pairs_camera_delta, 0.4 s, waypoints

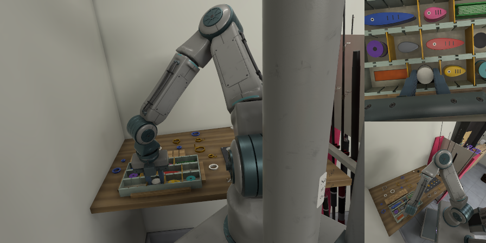R -88 205 794, 12 81 57, 99 -12 -3, 31. Base. Camera 485, -12 -93 -35

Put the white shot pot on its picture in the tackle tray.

position x=+0 y=+1 z=+0 rotation rx=+0.0 ry=-0.1 rz=+0.0 grip=+3
